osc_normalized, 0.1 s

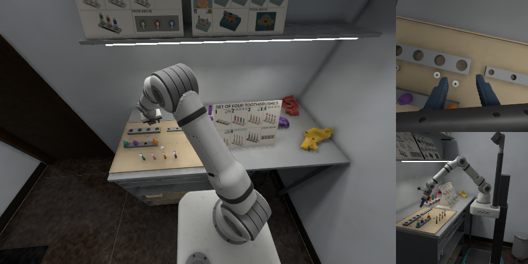R 609 388 137, 37 11 -92, 31 -95 1, 46. Base. Camera 0 145 759, 63 -4 -77, -7 -100 0

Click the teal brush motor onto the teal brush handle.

[-0.058, 0.136, -0.020, 0.000, -0.002, 0.054, 0.17, 0.000, 0.000, 0.000]
